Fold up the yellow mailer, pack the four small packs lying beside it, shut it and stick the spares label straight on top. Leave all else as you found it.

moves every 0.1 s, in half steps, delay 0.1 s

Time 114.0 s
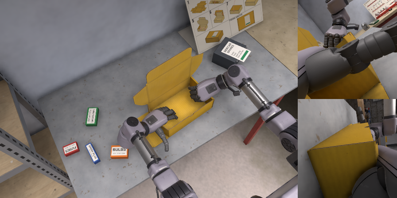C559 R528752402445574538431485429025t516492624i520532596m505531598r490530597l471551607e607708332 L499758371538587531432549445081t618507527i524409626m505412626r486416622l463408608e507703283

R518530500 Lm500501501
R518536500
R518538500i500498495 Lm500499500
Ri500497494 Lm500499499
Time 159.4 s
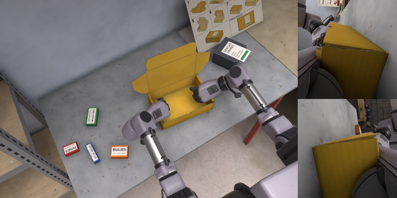C559 R530752401445573541429486431025t514490622i520534609m505525601r491518594l471551607e601708326 L491750386496570571404517478019t517495625i520461612m505462609r490465604l471449607e509709279

L491518491
hold
L491518489
hold
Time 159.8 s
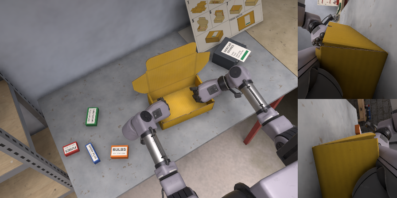C559 R530752401445573541429486431025t514490622i520534609m505525601r491518594l471551607e601708326 L491750386495571570404516477017t517495625i520462611m505463608r490465604l471449607e509709279

hold
hold
L493520489
L493524489
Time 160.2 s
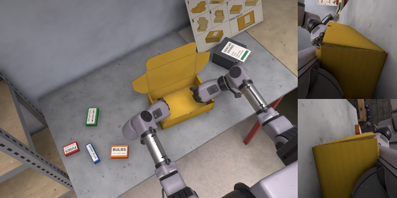C559 R530752401445573541429486431025t514490622i520534609m505525601r491518594l471551607e601708326 L491750386495571570404516477017t517494625i520462611m505463608r490465604l471449607e509709279

L493526489
L493528489t500500499i500503497m500505494r500506494
L495530489i500503496m500506493r500506493
L496532487t500499499i500504496
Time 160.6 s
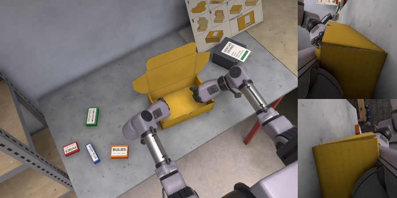C559 R530752401445573541429486431025t514490622i520534609m505525601r491518594l471551607e601708326 L491751386494572570404515476016t517494625i520463610m505464607r490465603l471449607e510709279

Li500503497m500505494r500506493
Lt501497500i500503497m500505494r500506493
L498530488t501497499i500502497m500504493
hold
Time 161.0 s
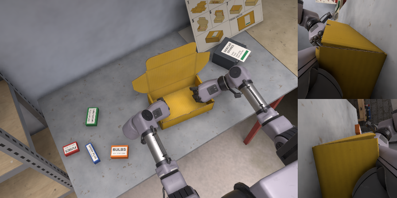C559 R530752401445573541429486431025t514490622i520534609m505525601r491518594l471551607e601708326 L491751386493573568404515475012t517493624i520467606m505467603r490467601l471449607e510709280

hold
L498528486t501497499i500502497m500505493r500505493
Li500503496r500506492
Li500503496m500505492
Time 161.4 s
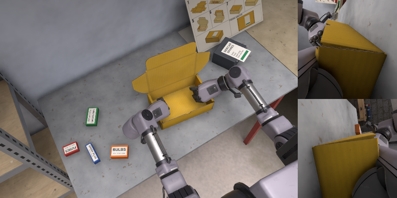C559 R529752401445573541429486431025t514490622i520534609m505525601r491518594l471551607e601708326 L491751386493573568404515475011t517493623i520467604m505467602r490467600l471449607e510709280

L500530486t501496499i500503496
L500534484i500503496m500505492r500506492
L502538484
L504540484
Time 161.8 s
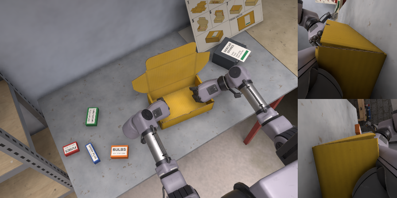C559 R529752401445573541429486431025t514490622i520534609m505525601r491518594l471551607e601708326 L491752386494573568404514475010t517493622i520468602m505467601r490468600l471449607e510709280

hold
Li500503496m500505492
Lt502496499r500506492
Li500503495
Lt502496498m500505491
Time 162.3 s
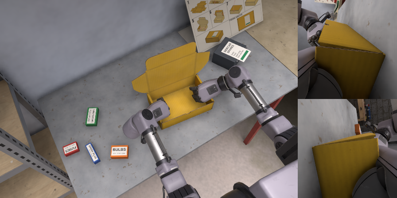C559 R529752402445573541429486431025t514490622i520534609m505525601r491518594l471551607e601708326 L491752386493574567404514475010t516493622i520468602m505467601r490468599l471449607e510709281

Li500504495r500506491
R512524489t500502500r500496494 Lt502497499i500503497m500504495r500504495
R514520490t500501500r500498498 L502530482t501499500i500501499m500501498r500501498
R514514490t500499500r500501500 L500526482t500500501i500499501m500500501r500500501
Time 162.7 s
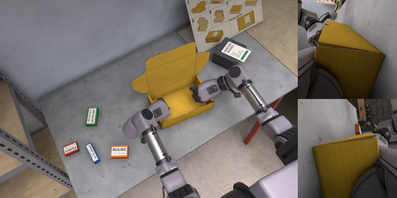C559 R529752402445573541429486431025t514490622i520534609m505525601r491518594l471551607e601708326 L491752386494574567404514475011t516493621i520468601m505467599r490468599l471449607e510709281

R515510492i500501500m500501500l500501500 L500520482m500499501r500499501l500499500
R513506492t500499500r500501500l500502500 L500516484t500501500i500499500l500498500
R515500492t500499500i500502501m500502501 L498512484m500499500r500499500
R513496492i501513508m500512510r499510509l499507501 L498504484t500503501i501486511m500488510r499491507l498493501
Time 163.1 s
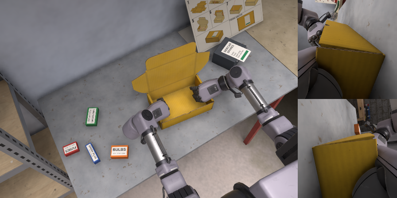C559 R530751402445572541429485431027t514488622i520535609m505526601r491521596l471553607e602708326 L491752386493573568404515475013t516495622i520466602m505466601r490466601l471447607e510709280

R511486493t501498500i502524512m500521516r498523516l498511502 L498494486t500506502i502470518m500475516r498476515l498488502
R506470497i503535513m500531518r496544521l496517502 L497478490t500508502i503459519m500466519r497463517l496482502
R502446500t501500501i503536509m500537514l496517502 L499452496t500509501i503466511m500468513r497463512l496480502
R500430502500500502500i503533504m500534508r497534508l496521501 L498432502t500510500i502474505m500472508r497469506l495477500
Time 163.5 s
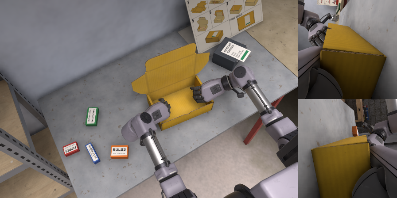C559 R532747400443571541430484431058t514486622i522566623m505553619r488555617l468567610e604709325 L490748383495571570404516477054t516502624i523431623m505436620r488436618l467431609e509710277

R502430500494504497500i502525501m500530504r498526503l495524497 L500430500494500497500t500509499i502479502m500473503r498476502l496479498
R507440495487508490500i502518500m500526502r498520502l495522494 L499436494482498496500i502482501m500478501r498481501l497484496
R511456493474516480500i501513498m500524500r498520500 L499450492467494493500i501486499m500483500r499485500l497488496
R515470492465524473500i501508498m500517499r498517500l498508496 L497462490457492492500i501490498m500488500r499488500l498492496
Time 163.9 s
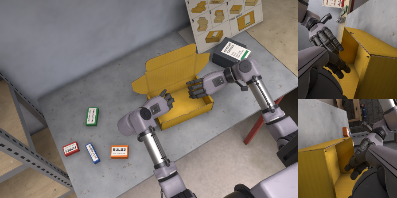C559 R533733400448576539426483434094t515487623i525599626m505593626r486588622l462596606e601708325 L490734382496576565405516475094t515512623i525402626m505403625r485404622l462406607e509708281

R517476492462528469500m500509499l499505497 L498468488449490491500l498493496
R519478491460528466500r499508500 L496470485447490491500r500496500l499496498
R519480493462526467500i500501500r500505500 L496472485447492491500
R517482494464524469500 L496474487451492491500
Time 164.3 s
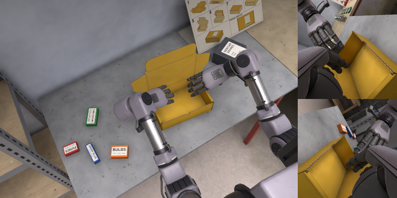C559 R537729398470592526414485452096t515487623i526605624m505606625r484603622l461599605e595706326 L490729379498592538407512465096t515512623i526395624m505394625r484394622l460398603e508705290

R511490495476516481500 L497482492469494494500
hold
R503502496 L500504498498500500500
hold
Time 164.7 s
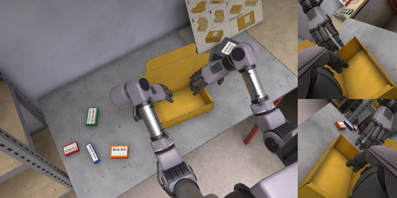C559 R540727396486598512407491465096t515487623i526606624m505606625r484606622l461599605e591704329 L489725376501599516409507459096t515512623i526395624m505394625r484394622l460398603e506701297

L500500502
hold
hold
R500502502 L502502500
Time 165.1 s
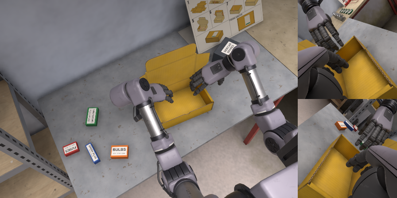C559 R540727396486598512407491465096t515487623i526606624m505606625r484606622l461599605e591704329 L489725376501599516409507459096t515512623i526395624m505394625r484394622l460398603e506701297

L502502502
R500502502
hold
hold
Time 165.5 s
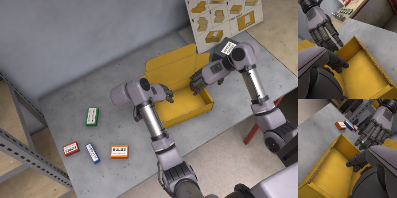C559 R540727397486598512407491465096t515487623i526606624m505606625r484606622l461599605e591704330 L489725377501599516409507459096t515512623i526395624m505394625r484394622l460398603e506701298

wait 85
L498500500 B500500499
L494500499500498500500 B499501496
L490500497 B498501493
L485500494500496500500 B497502490
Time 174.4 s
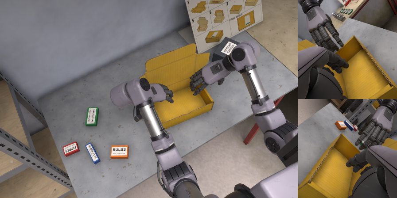C559 R541727397486598512407491465096t515487623i526606624m505606625r484606622l461599605e592704329 L489725377501599516409507459096t515512623i526395624m505394625r484394622l460398603e506701297

L481500493500494500500 B496502488
L479500493500494500500 B495503485
L477500491500494500500 B494504482
L473500490500492500500 B494504480
